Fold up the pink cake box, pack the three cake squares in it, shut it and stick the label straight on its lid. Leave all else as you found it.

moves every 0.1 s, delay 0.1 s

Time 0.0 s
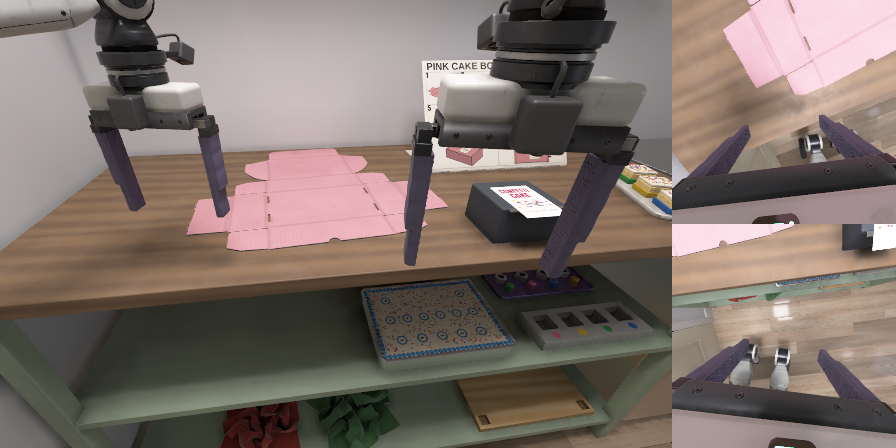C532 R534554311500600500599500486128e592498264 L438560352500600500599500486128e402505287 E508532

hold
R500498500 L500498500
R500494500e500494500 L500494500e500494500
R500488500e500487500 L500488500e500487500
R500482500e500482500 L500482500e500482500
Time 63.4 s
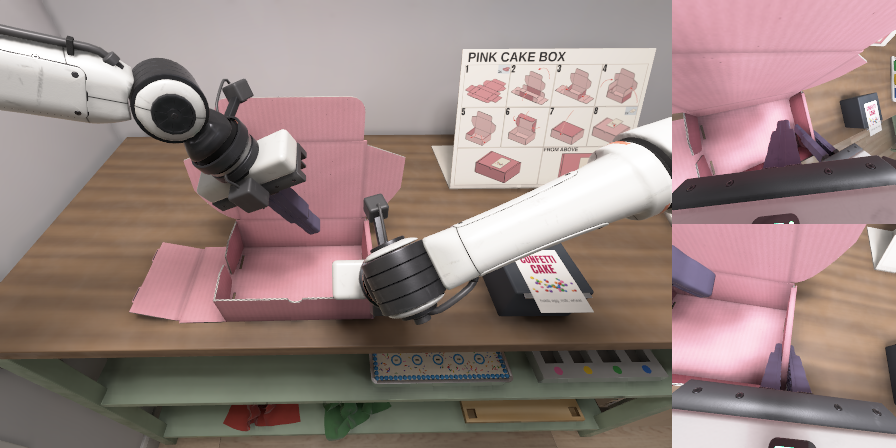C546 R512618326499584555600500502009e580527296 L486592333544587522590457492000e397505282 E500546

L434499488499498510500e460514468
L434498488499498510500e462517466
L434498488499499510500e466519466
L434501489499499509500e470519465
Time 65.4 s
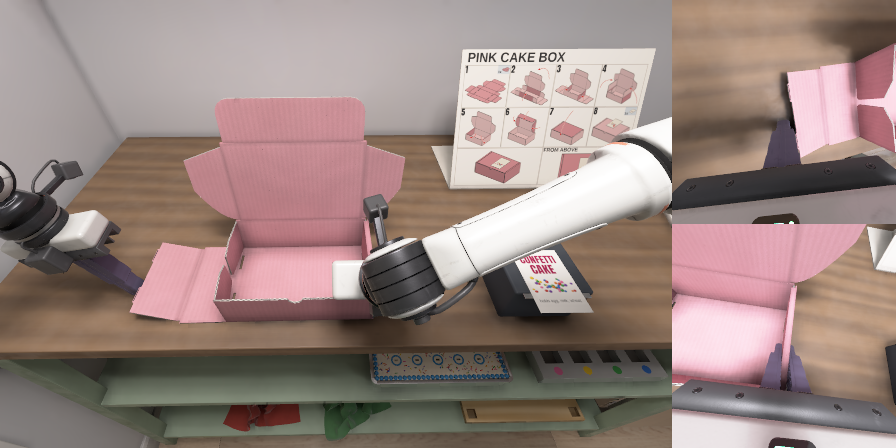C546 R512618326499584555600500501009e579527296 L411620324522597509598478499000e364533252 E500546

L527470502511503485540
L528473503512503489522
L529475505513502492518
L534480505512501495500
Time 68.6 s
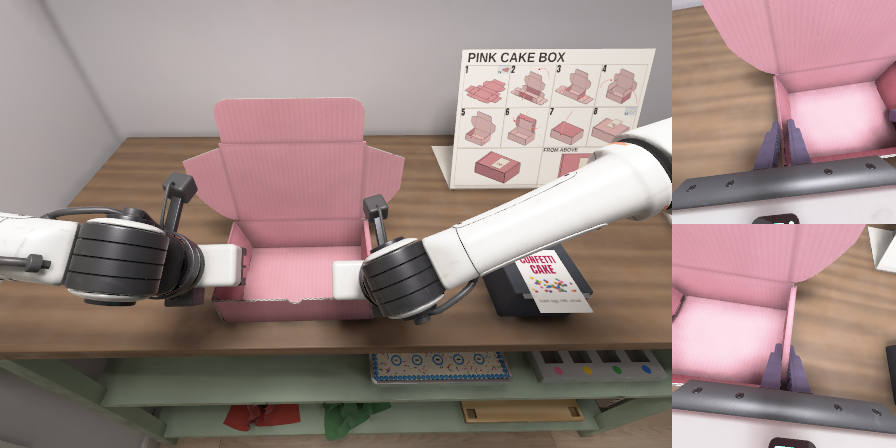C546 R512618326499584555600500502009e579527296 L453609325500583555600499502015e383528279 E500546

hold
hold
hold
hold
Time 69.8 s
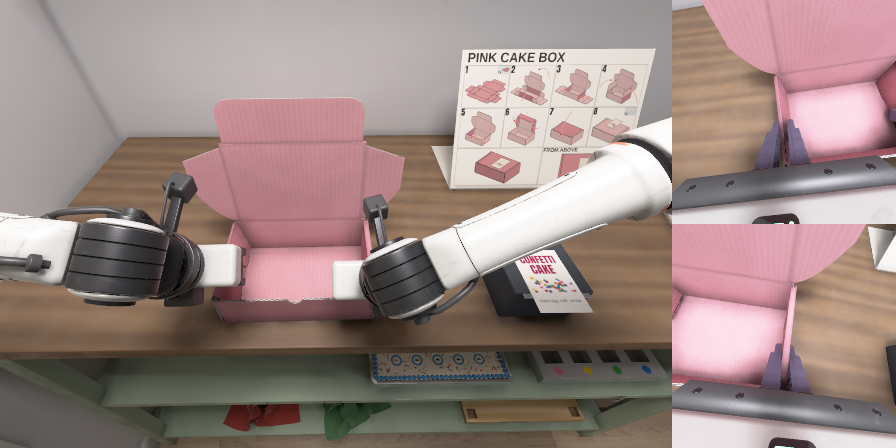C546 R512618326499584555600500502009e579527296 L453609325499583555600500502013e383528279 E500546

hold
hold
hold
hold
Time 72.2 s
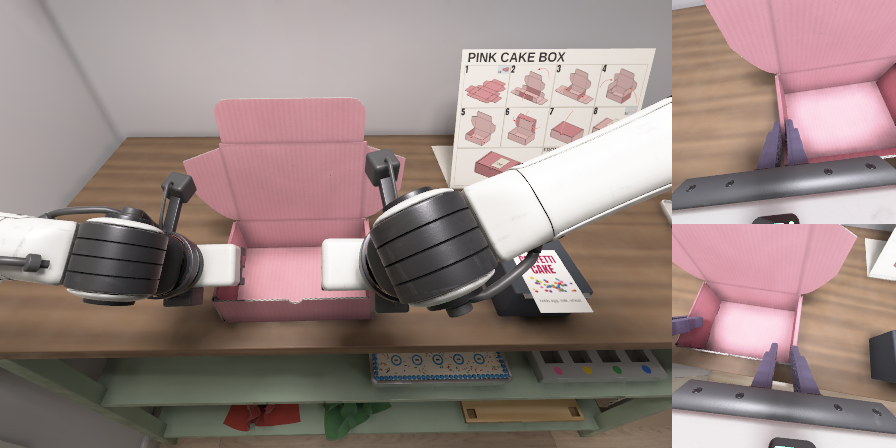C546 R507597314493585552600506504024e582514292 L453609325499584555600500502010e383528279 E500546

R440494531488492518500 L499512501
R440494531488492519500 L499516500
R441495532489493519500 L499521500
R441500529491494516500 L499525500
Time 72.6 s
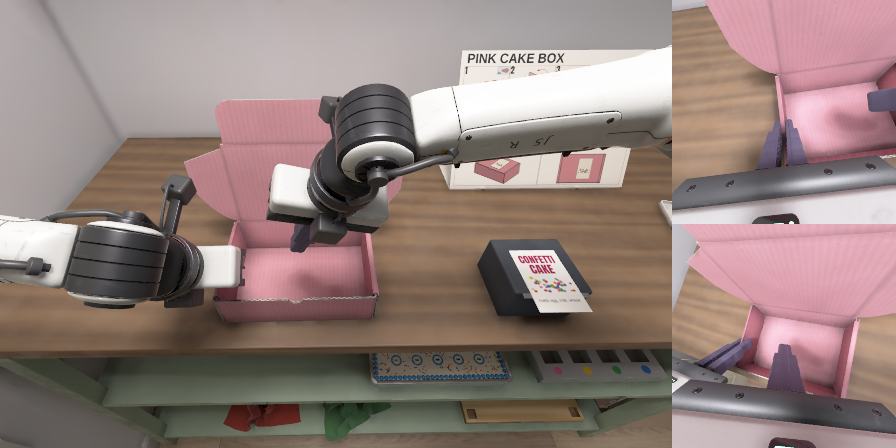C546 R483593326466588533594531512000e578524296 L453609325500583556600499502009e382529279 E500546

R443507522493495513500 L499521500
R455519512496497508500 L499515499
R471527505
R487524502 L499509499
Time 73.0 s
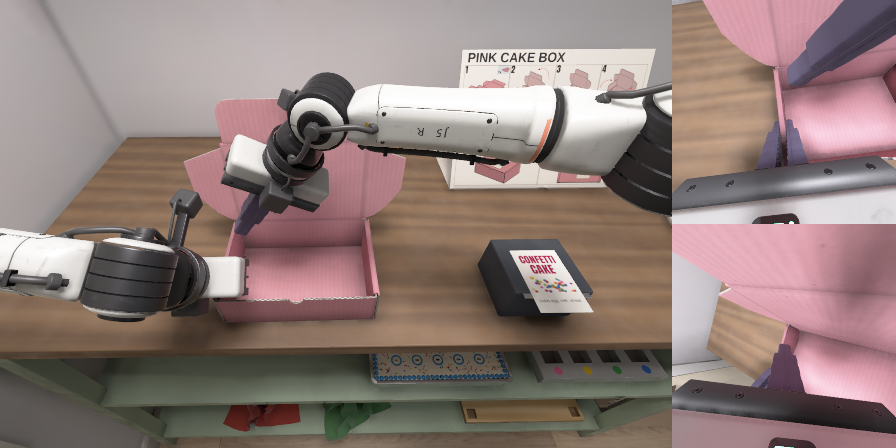C546 R457596337446582517584552513000e564536300 L453614325499583556600500502009e383531280 E500546

R497516501 L499509499
R502513501 L499511499
R503516501 L499512499
R503521501 L500514499
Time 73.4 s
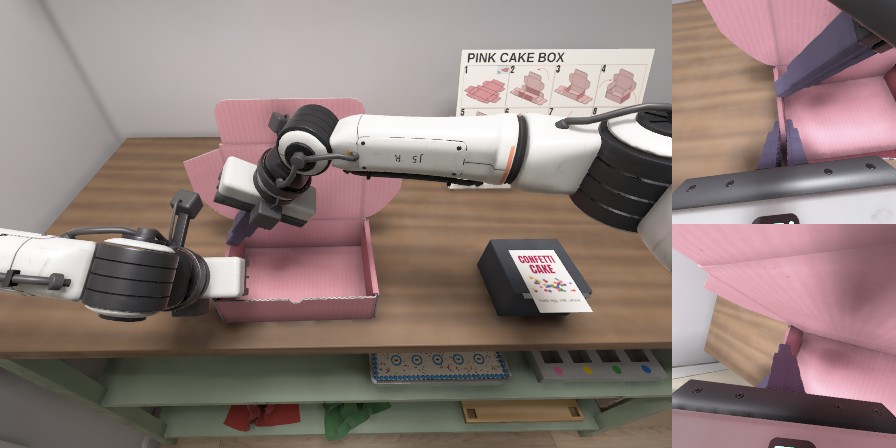C546 R453602337444581518583554514000e561540300 L452615325499583556600500502009e383532281 E500546

R503524501 L500514499
L500514500
L499514500
R502520501 L499512500
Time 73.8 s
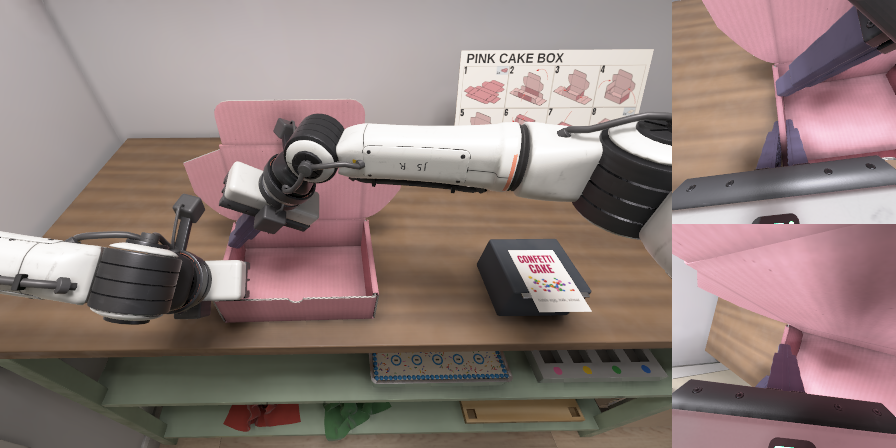C546 R454603338442580518582556514000e562541301 L452617326499583555600500502010e383533281 E500546

L499510500499500500510
L499508500499500500503
L500506500e502497502
Le502498502
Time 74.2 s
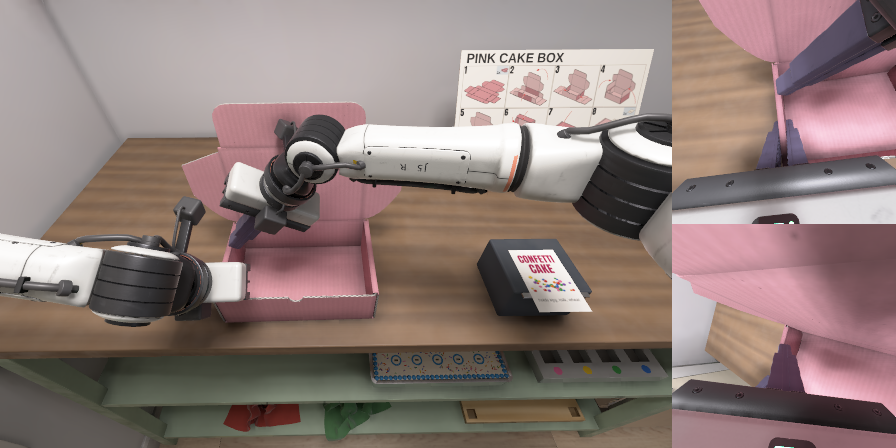C546 R454604338442580518582556514000e562542301 L452617325499583555600500502009e383533281 E500546

hold
hold
L498500502
hold
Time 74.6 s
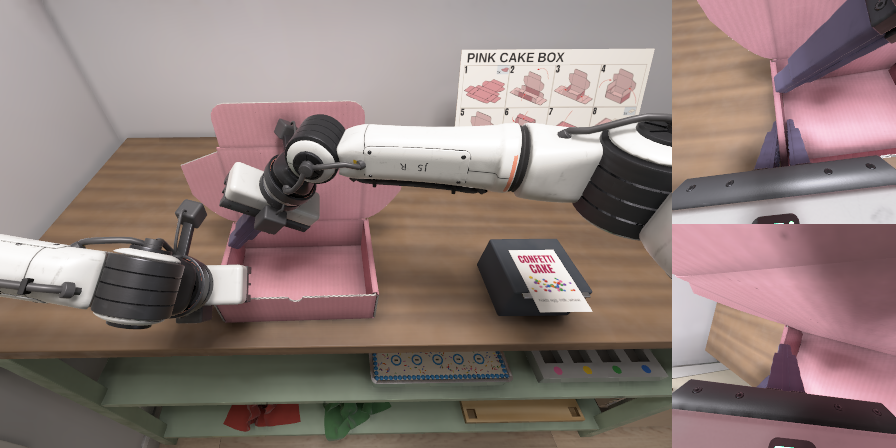C546 R454604337442580518582556514000e563542300 L453618325499584555600500502013e384533281 E500546

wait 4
L499502502
hold
L499502502
hold
hold
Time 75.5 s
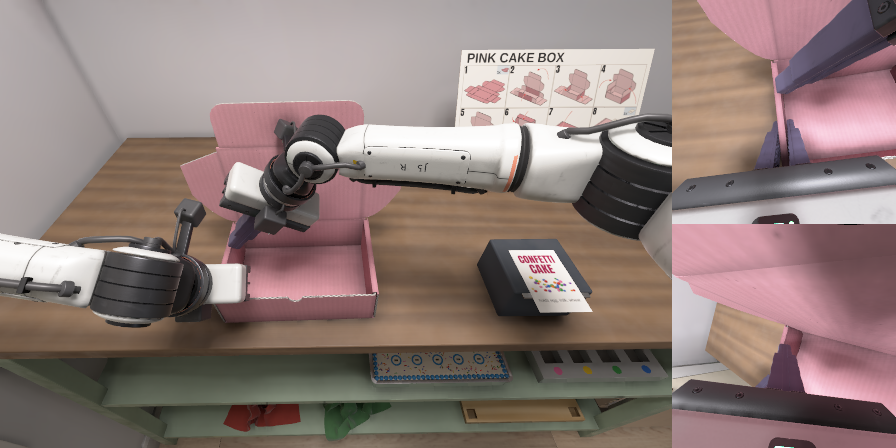C546 R454604337442580518582556514000e563542300 L452618325499584555600500502013e384533281 E500546

R517497496 L500486492498500500509
R533476491 L500470484497500500500
R539459486499501494500e529466495 L501459484494500500500
R544459480497501489500e523460493 L499456485489500500500
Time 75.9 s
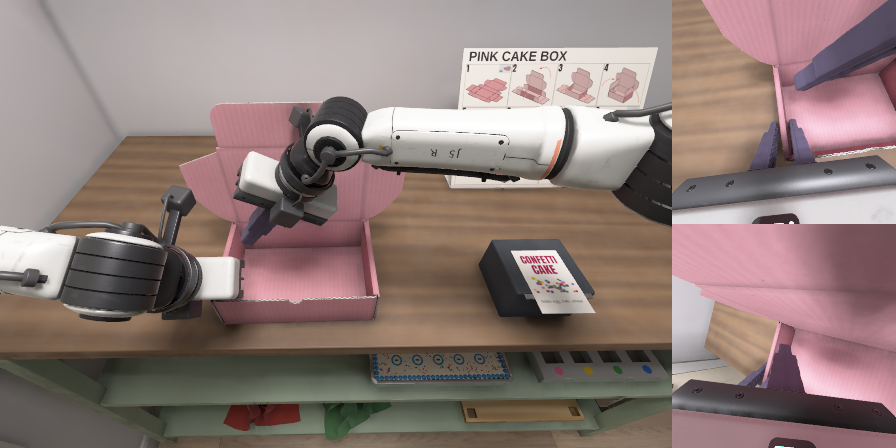C546 R463597334445582518584553513000e569538299 L452610320499586552600500502022e382529278 E500546

R549469476494501482500e514460492 L494454485481500500500e494479486
R554477471491502476500 L489453483474500500500
R557479468490503474500 L481454475470502500500
R558480468491503474540 L477459470469503499500
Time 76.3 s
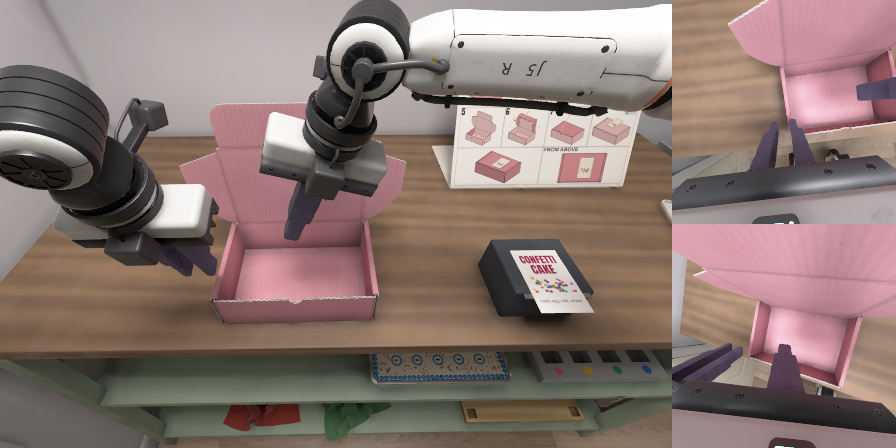C546 R484584323470595510595529507000e577521295 L449589313499597524600500502022e379519272 E500546

R559483469492502478540 L485476479480502499500
R561487472493502483540e521482487 L495492492492501500500
R562492476496502490540e536490482
R561496478498501495540e548498477
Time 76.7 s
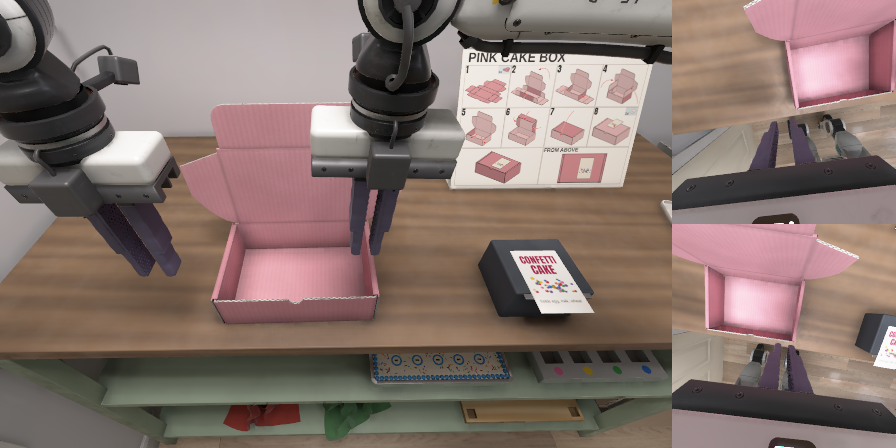C546 R510577310497600501600502501023e582511290 L443581306500600500600500499022e377517269 E500546

R561499479499501498540e553505472
R560499479499501499526e553508467
R560499479e550511462
R560499479e547515458
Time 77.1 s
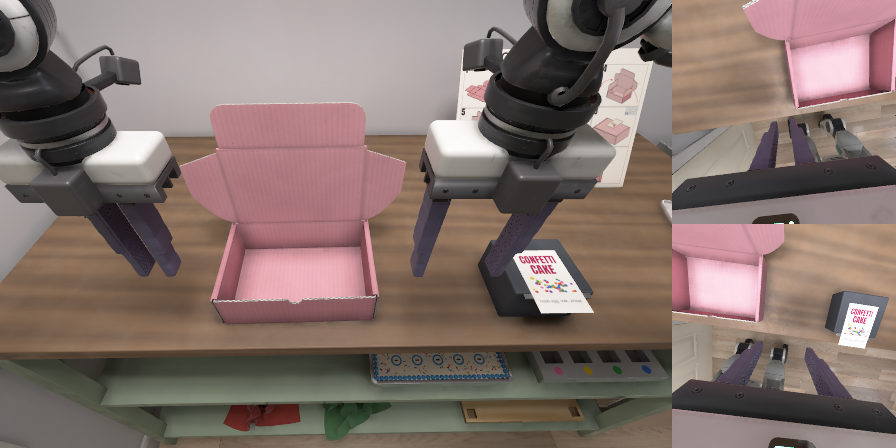C546 R536576301499600501600501500078e605512278 L443581306500600500600500499022e378517269 E500546

R560499480499501499500e544517453
R556498481
R535499487
hold
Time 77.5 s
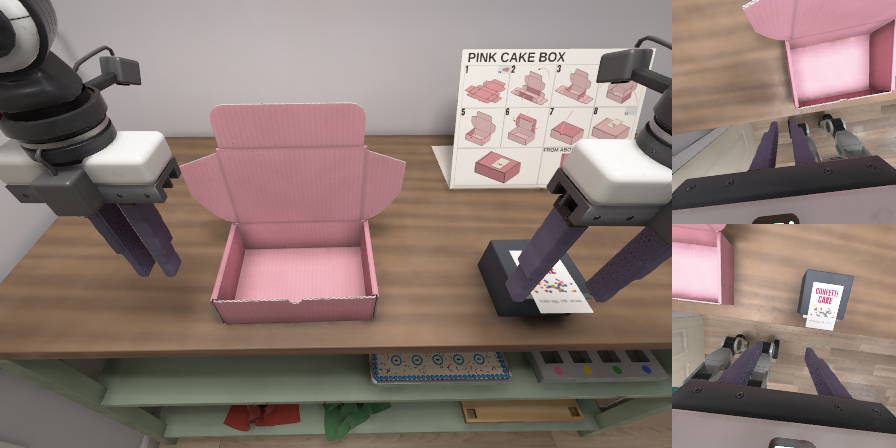C546 R559576293499600501600501499078e624519258 L443581306500600500600500499022e377517270 E500546

hold
hold
L500500500
R501501500
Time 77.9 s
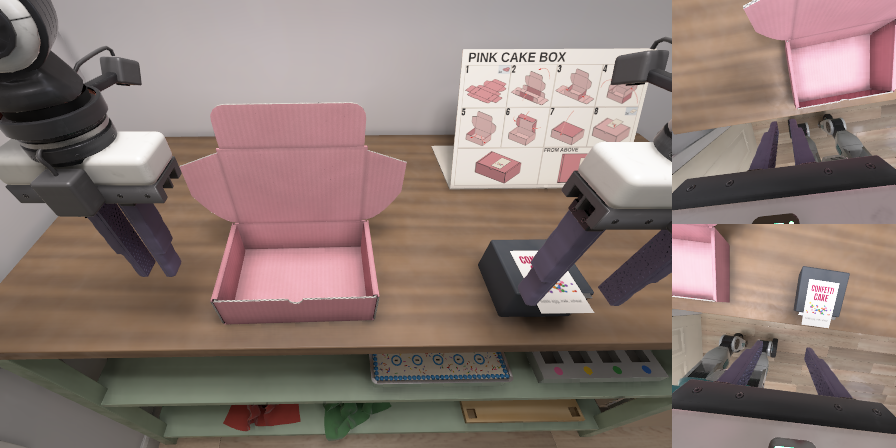C546 R560576292500600500600500499078e625521255 L443581306500600500600500499022e378517270 E500546

L500500500
L500499499
hold
hold
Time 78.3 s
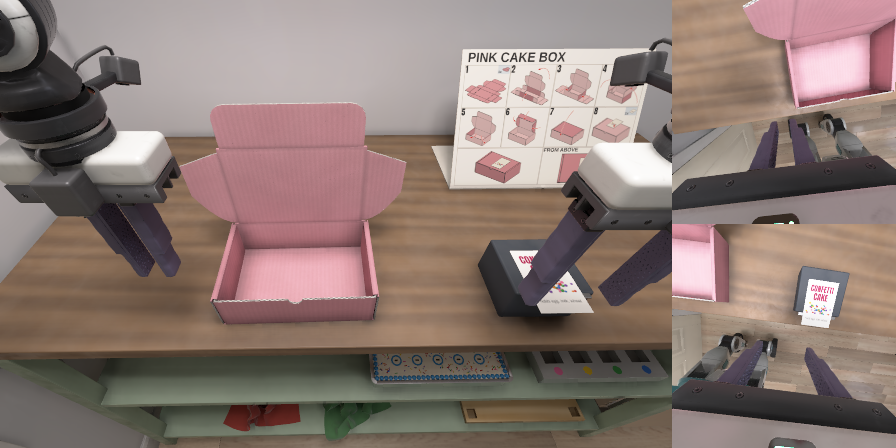C546 R561576292500600500600500499078e625521255 L443581306500600500600500499022e378517269 E500546

hold
B500500501
B500500506
B500500512
B500500520
B500500527
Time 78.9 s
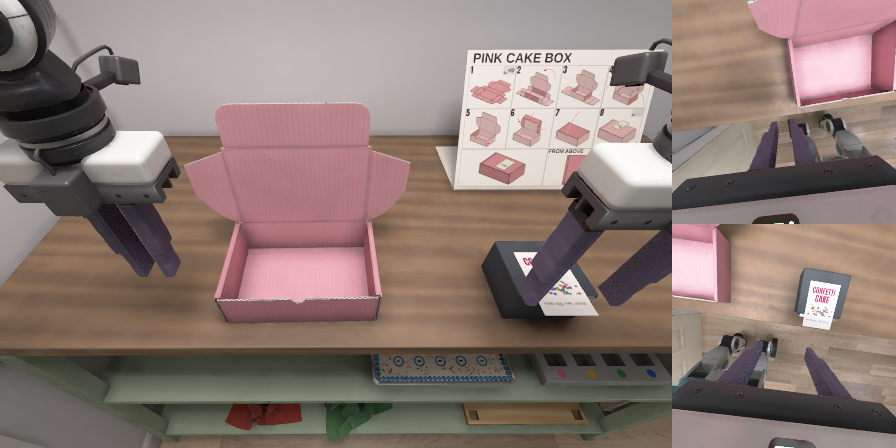C546 R561576292500600500600500499078e625521255 L443580306500600500600500499022e377517269 E500546

B500500533
L500500499 B500500539
B500500546
L499500500 B500500552
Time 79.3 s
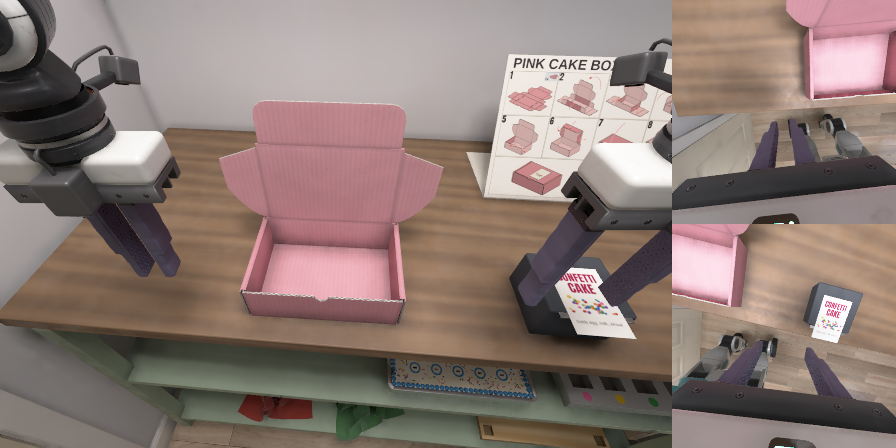C546 R561576292500600500600500499078e625521255 L443580306500600500600500499022e377517269 E500546

R499499500 B500500557
B500500561
B500500566
L500500499 B500500570
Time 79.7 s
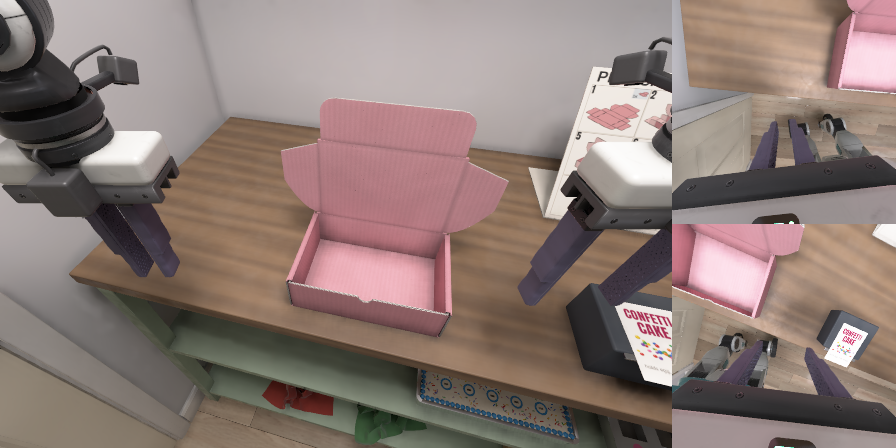C546 R560576292500600500600500499078e625520255 L443580306500600500600500499022e377517269 E500546

B500500574
B500500577
B500500579
B500500581
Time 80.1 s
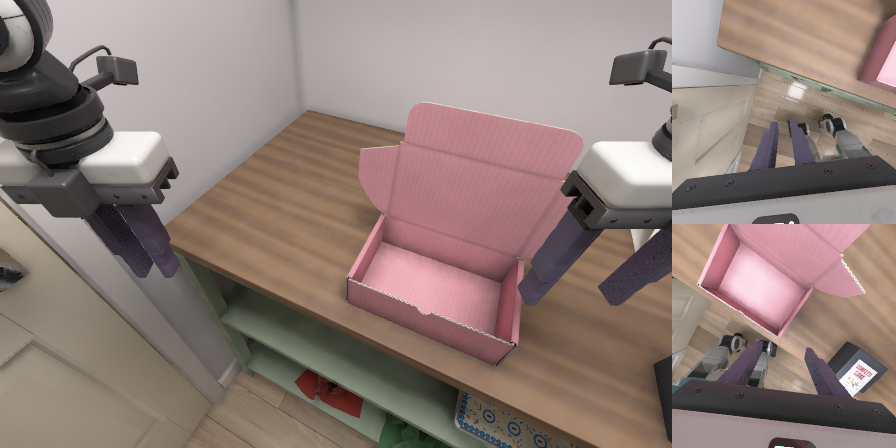C546 R560576292500600500600500499078e624520259 L443580305500600500600500499022e375517265 E500546

R500500501 B500500583
B500500583
B500500583
B500500583
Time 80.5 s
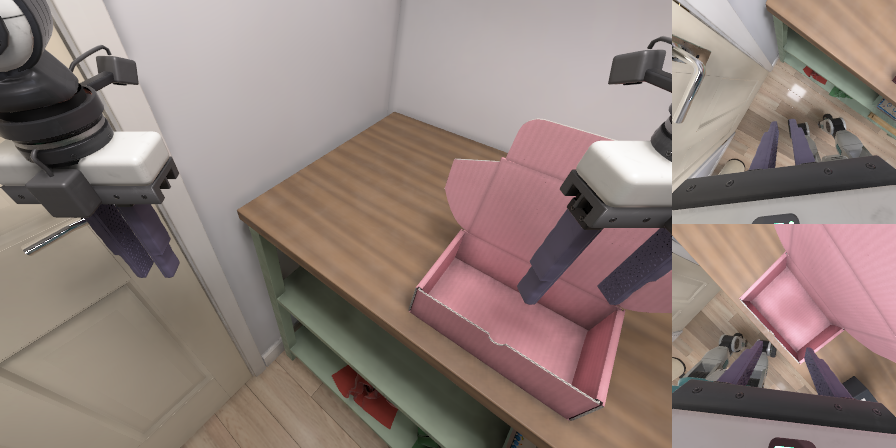C546 R560576292500600500600500499078e625520256 L443580305500600500600500499022e377517269 E500546

B500500582
B500500580
B500500577
B500500574
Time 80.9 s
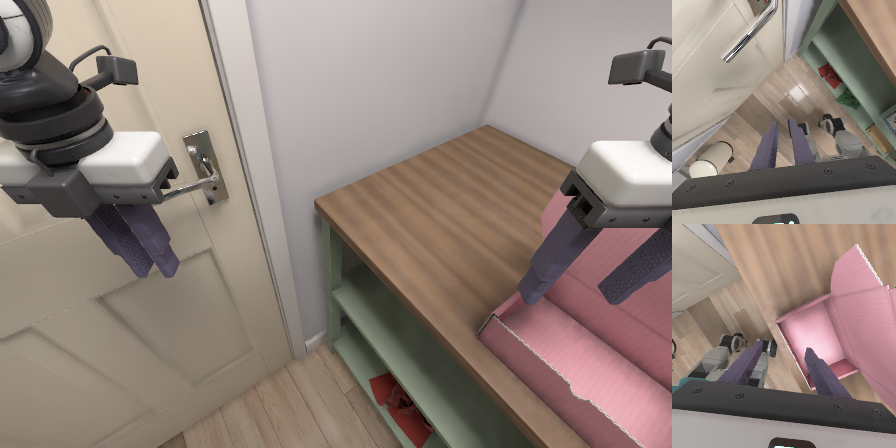C546 R560576292500600500600500499078e625520256 L443580305500600500600500499022e377517269 E500546

B500500571
B500500568
R500500499 B500500563
B500500558
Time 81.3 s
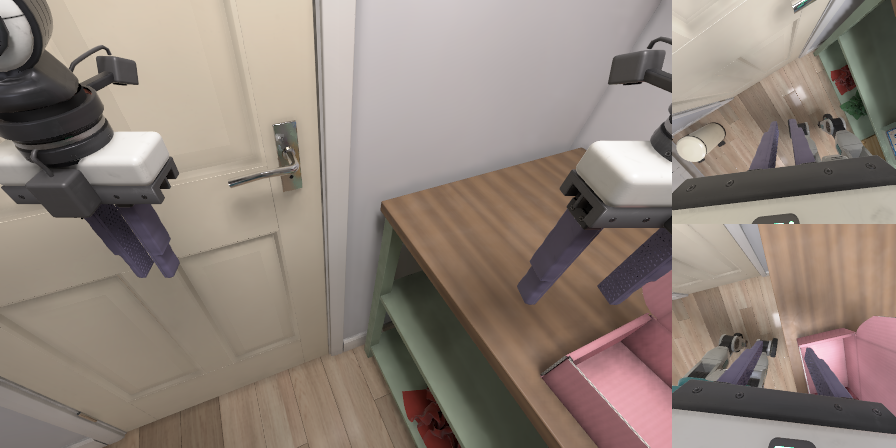C546 R560576292500600500600500499078e624520259 L443580305500600500600500499022e376517266 E500546

B500500553
B500500547
B500500541
B500500535
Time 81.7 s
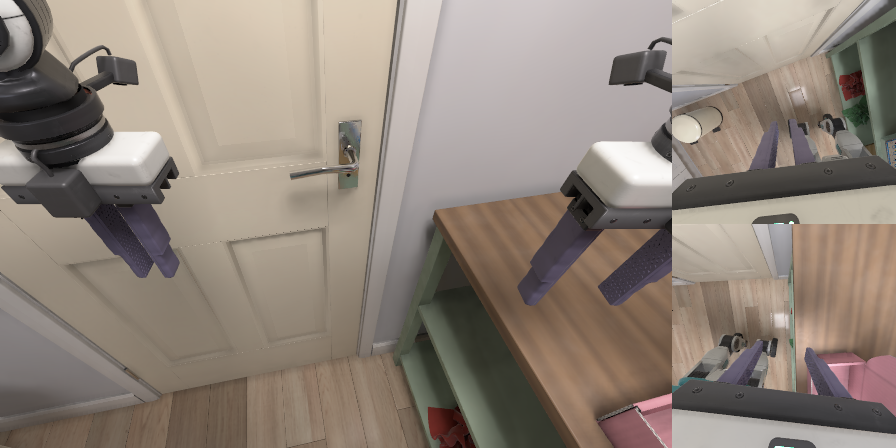C546 R560576292500600500600500499078e625520256 L443580305500600500600500499022e377517269 E500546

B500500529
L501500501 B500500522
R501501500 B500500514
B500500507
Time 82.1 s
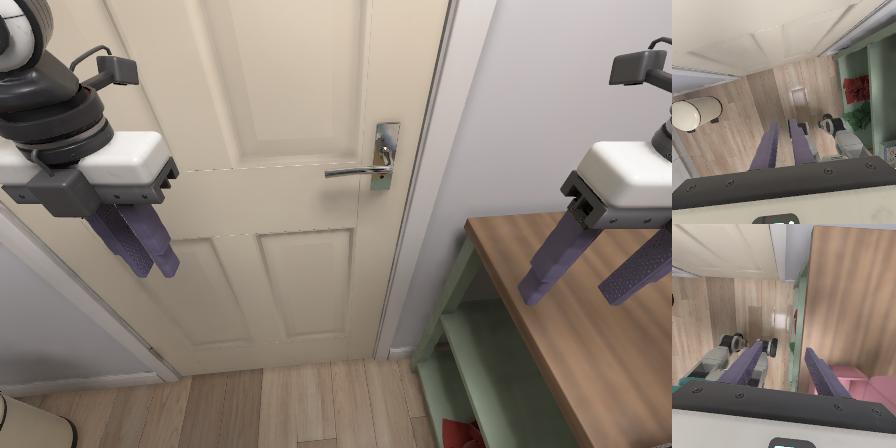C546 R560576292500600500600500499078e625520256 L443580305500600500600500499022e377517268 E500546

R501500499 B498500502
B490500500
B479500500
B468500500
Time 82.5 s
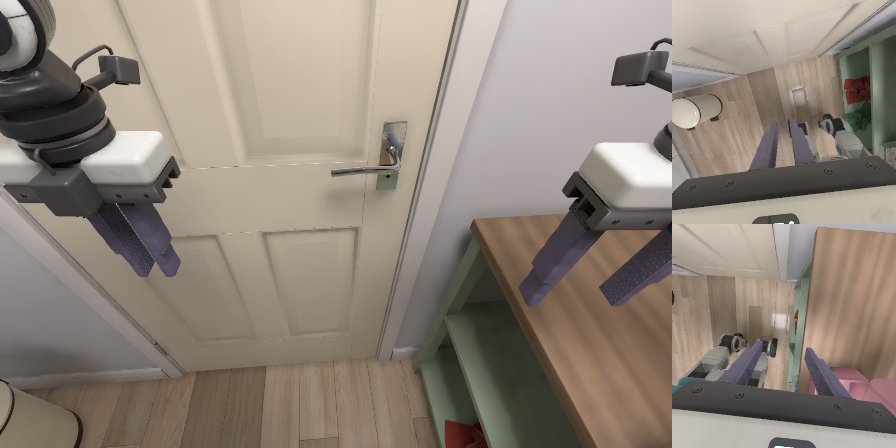C546 R561576292500600500600500499078e625521254 L443581305500600499600500499022e377517269 E500546

B458500500
B450500500
B444500501
B439500501
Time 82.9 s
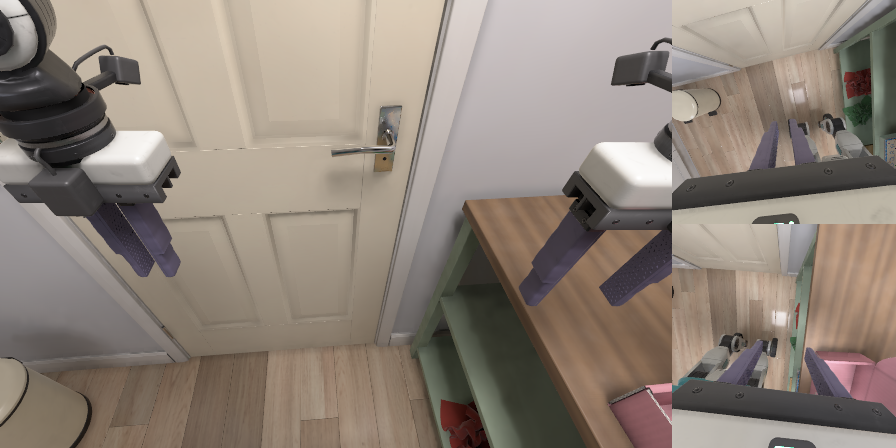C546 R561576292500600500600500499078e625521255 L443581305500600499600500499022e378517269 E500546

B435500500
B434500500
B435500500
B437500500
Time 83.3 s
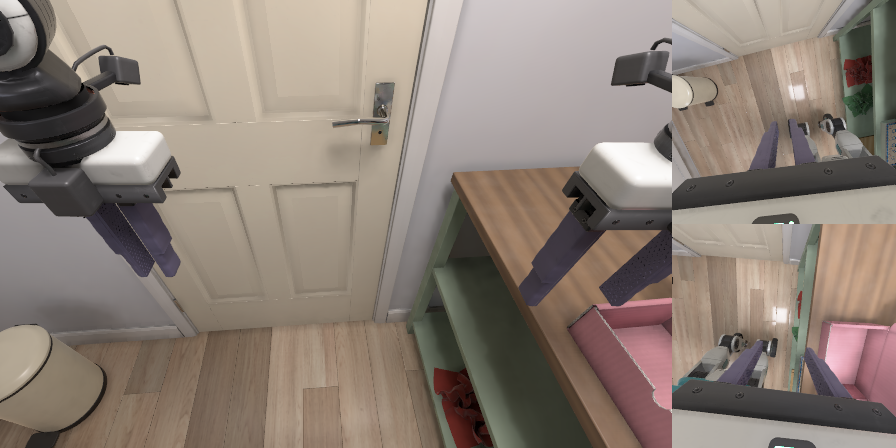C546 R561576292500600500600500499078e625521255 L443580306500600500600500499022e378517270 E500546

B442500500
B448500500
B455500500
B464500500
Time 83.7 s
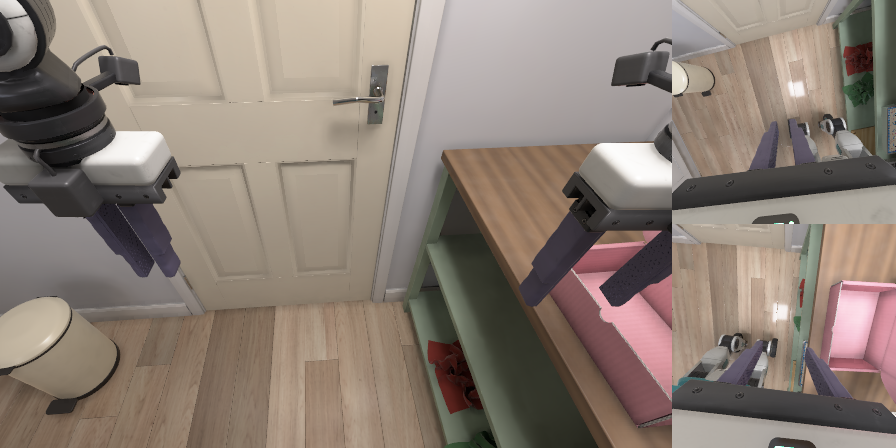C546 R561576292500600500600500499078e625521256 L443580306500600500600500499022e377517270 E500546

B474500500
B485500500
hold
hold
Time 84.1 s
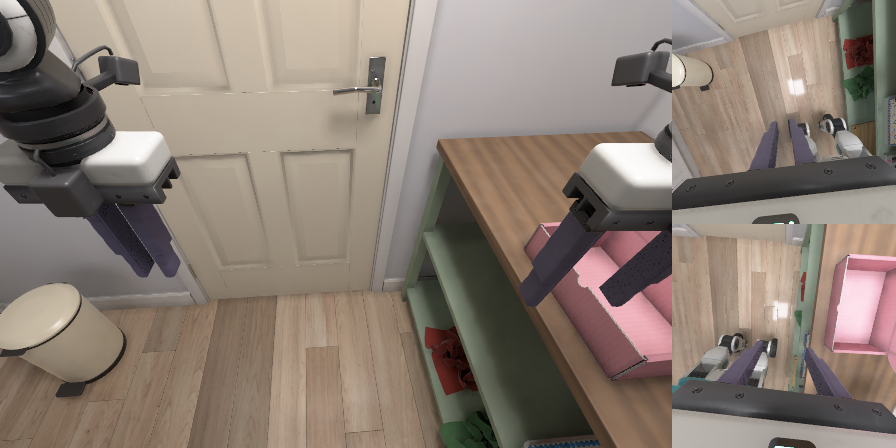C546 R561576292500600501600500499078e625521256 L443580306500600500600500499022e377517270 E500546

hold
hold
hold
hold
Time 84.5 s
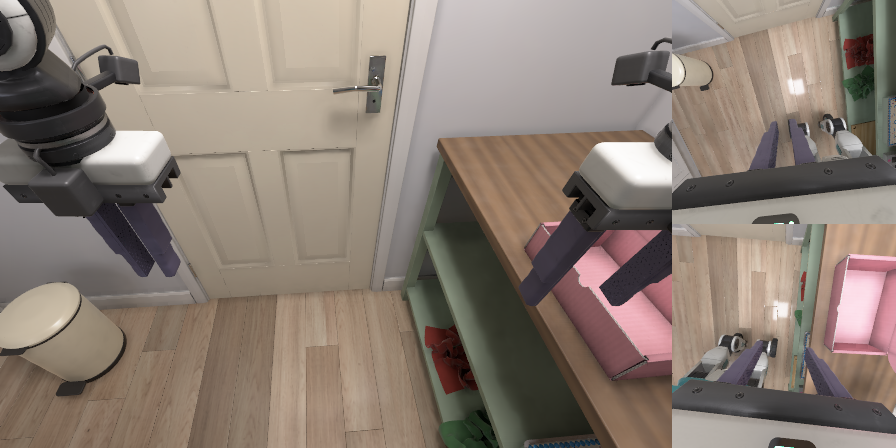C546 R561576292500600500600500499078e625521255 L443580306500600500600500499022e377517269 E500546

hold
B500500499
B500500491
B500500479
R501500500 B500500465
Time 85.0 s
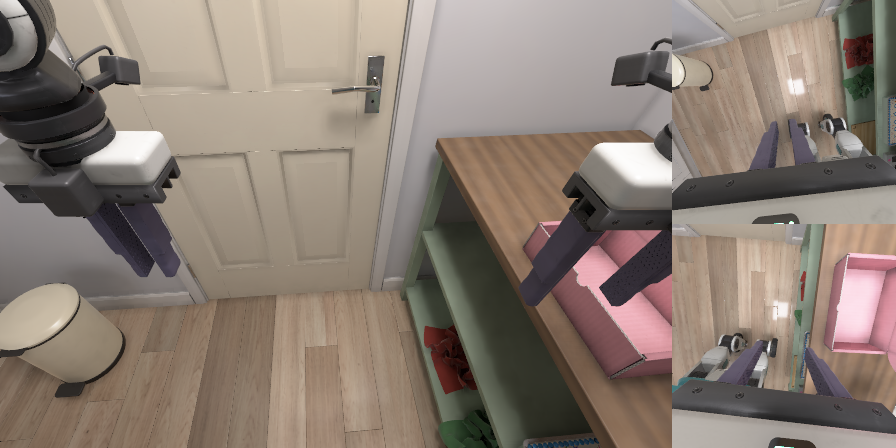C546 R561576292500600500600500499078e625521255 L443580306500600500600500499022e378517269 E500546

L501500500 B500500454
R501500499 B500500444
L501500500 B500500436
B500500430
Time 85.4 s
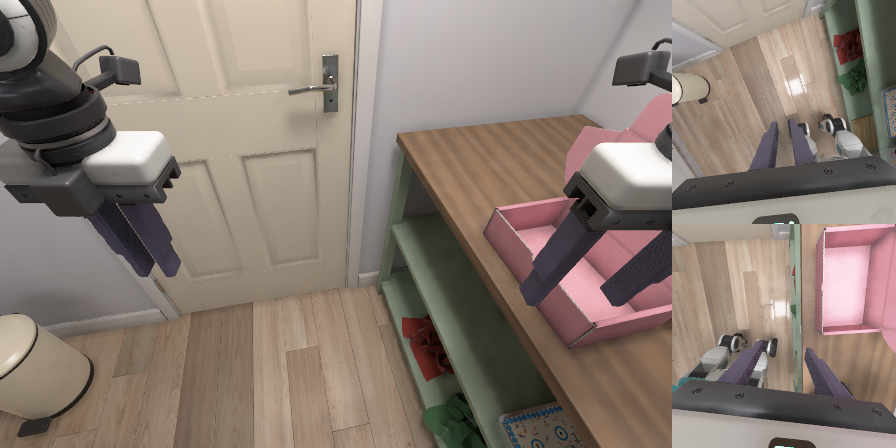C546 R561576292500600500600500499078e625521255 L443581306500600500600500499022e378517269 E500546

B500500426
B500500425
L500500501 B500500427
B500500432
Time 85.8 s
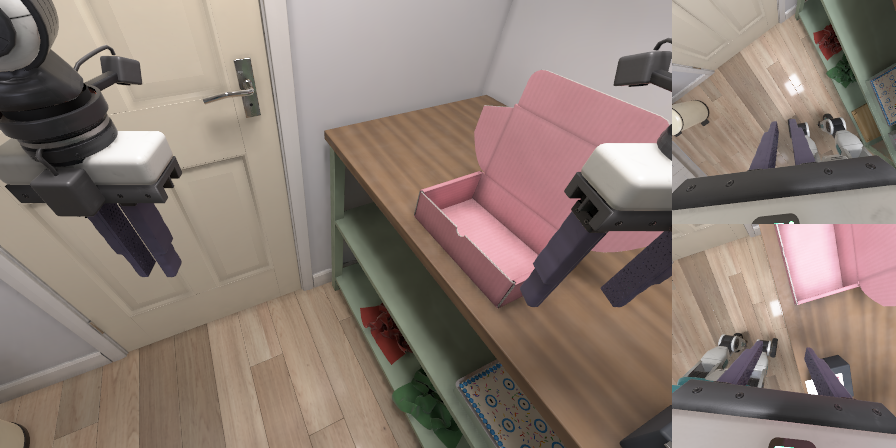C546 R561576292500600500600500499078e627521251 L443580306500600499600500499022e380517273 E500546

R500500500 L500500500 B500500438
B500500446
B500500456
B500500468
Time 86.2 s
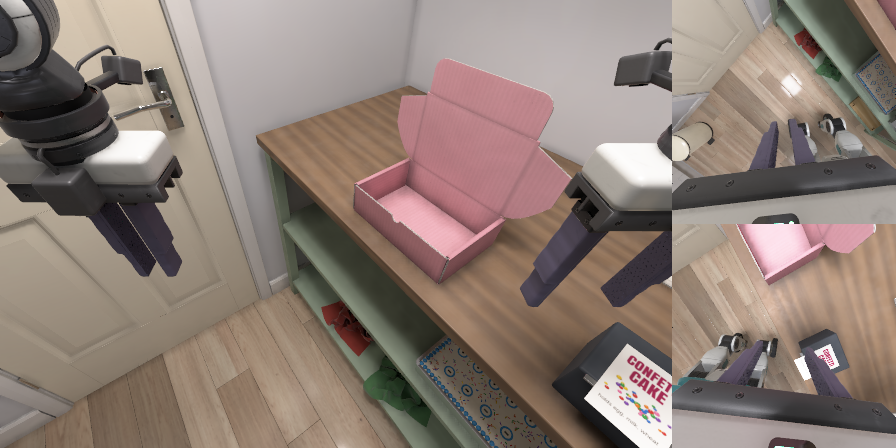C546 R561576292500600500600500499078e625521255 L443580306500600499600500499022e378517270 E500546

R499500501 L499500500 B500500481
hold
L498500499
hold
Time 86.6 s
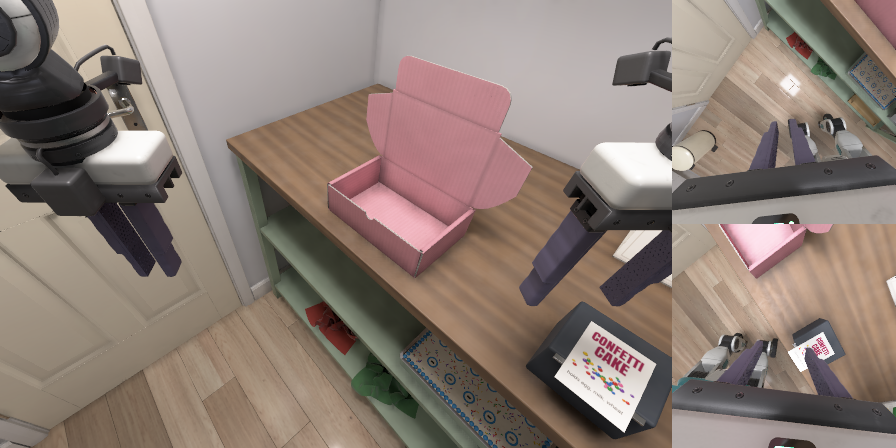C546 R561576292500600500600500499078e625521255 L443580306500600500600500499022e378517270 E500546

hold
R500500500
hold
hold
R520504482498508502500
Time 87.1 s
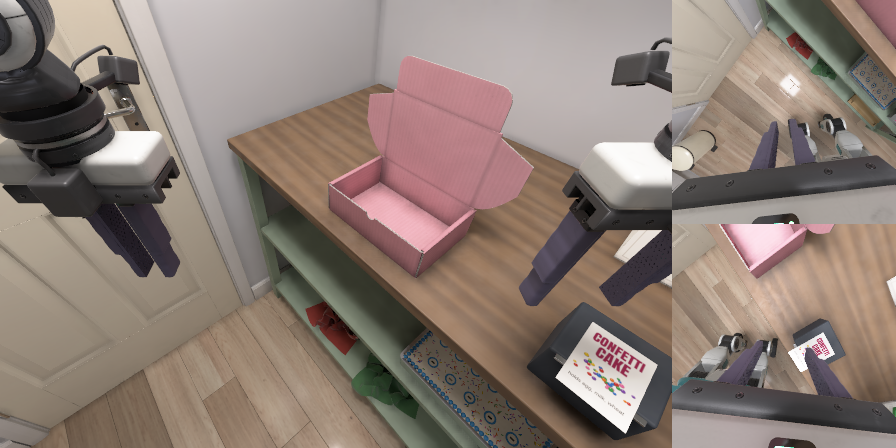C546 R561576292500600500600500499078e625521255 L443580306500600500600500499022e377517269 E500546

R540509464495516503500
R549511457495518504500
R548510457495518504500
R546510458494519504500
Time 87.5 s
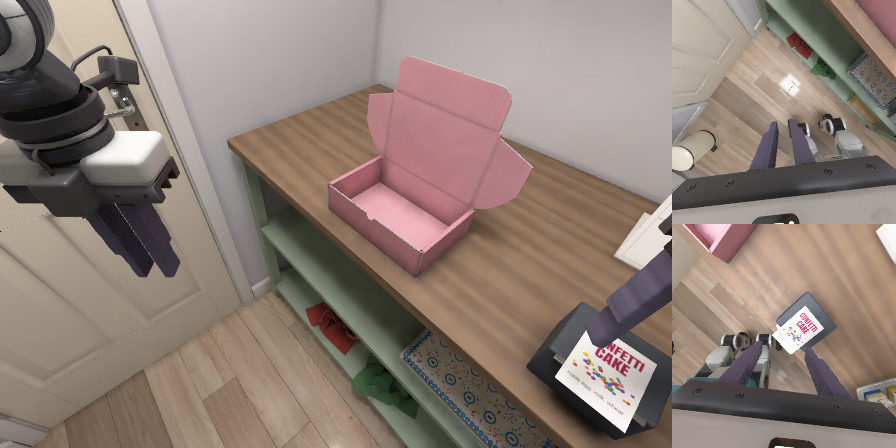C546 R577579277494600495597505477078e633531236 L443580306500600500600500499022e377517269 E500546

R546510458493519504500
R547511458493518504500
R547511458493518503500e484514433
R547510458493519503500e479495435
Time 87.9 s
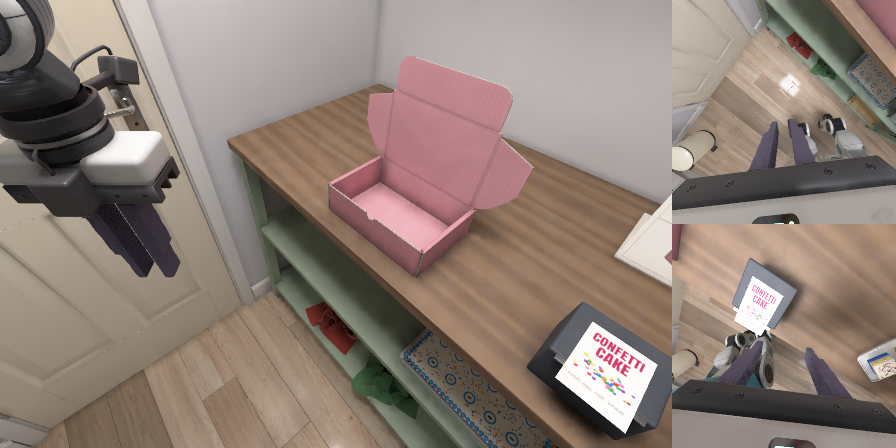C546 R597584259484598490586509450078e632546205 L443580306500600500600500499022e377517269 E500546

R548509457494519503500e475481441
R548510458494518503500e474469449
R548510458494518502500e475458463
R548510459494519502500e478454474
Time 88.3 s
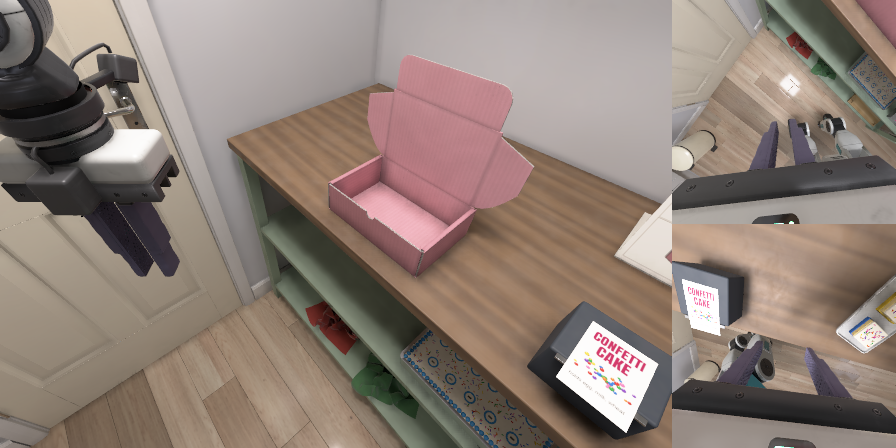C546 R617588241474596487568509428078e621540179 L443580306500600500600500499022e377517269 E500546

R548509459494519502500e485468486
R548509459494518503500e492475496
R549510459494518503500e499483503
R549510459494519503500e505492508
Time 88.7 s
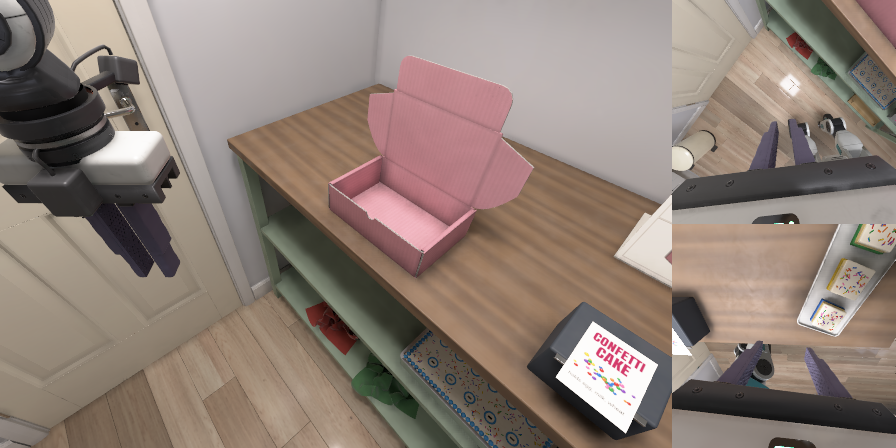C546 R637592222464593487545505411078e615525172 L443580305500600500600500499022e377517269 E500546

R545510462494517502500e509500511
R528507476496510501500e506501508
hold
R502500499
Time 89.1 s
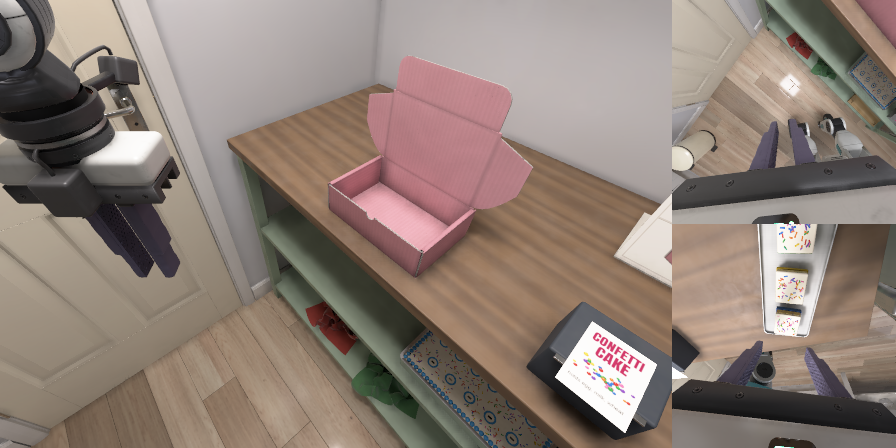C546 R651596210458590490526501403078e617524176 L443580305500600500600500499022e377517269 E500546

R501500499499500499500
hold
R500503500
R501518501
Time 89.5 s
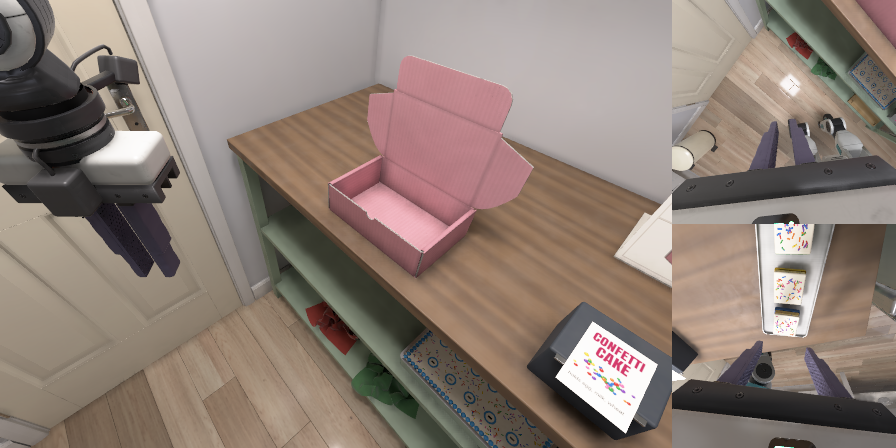C546 R652596210459590489526500403078e618524176 L443580306500600500600500499022e377517269 E500546

R502534501
R502538501
R502533501
R501527501
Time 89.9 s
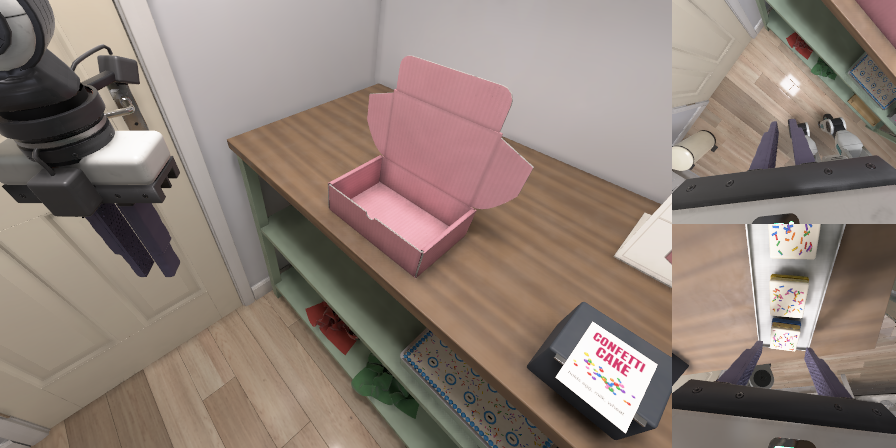C546 R652609210458590489526500403078e619527177 L443580306500600500600500499022e377517269 E500546

R500522500500500499497e502510501
R500512500
hold
R500500500
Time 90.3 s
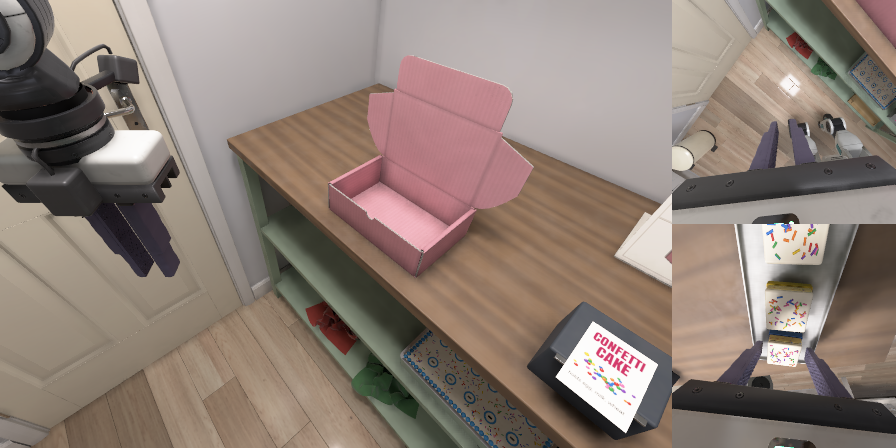C546 R652617210459591489526500403076e621531178 L443580305500600500600500499022e377517269 E500546

R500500499500500500497
hold
R500500500500500500497
hold
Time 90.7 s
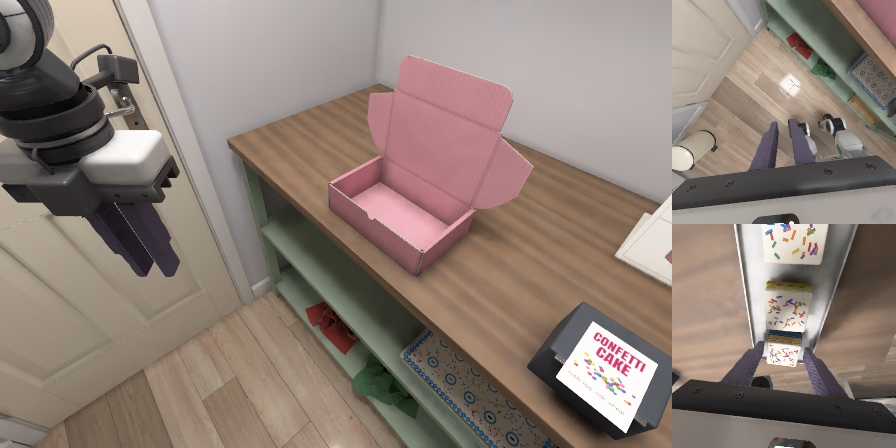C546 R653617210459591489526500403069e621531178 L443580306500600500600500499022e377517269 E500546

R500500500500500500497
hold
R500500500500500500497
hold
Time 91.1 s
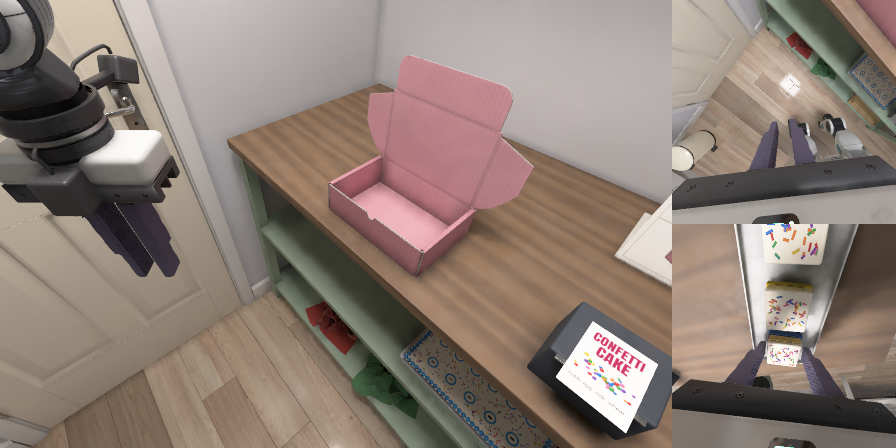C546 R653617210459591489526500403063e621531178 L443580306500600500600500499022e377517269 E500546

R500500500500500500497
hold
R500500500500500500497
hold
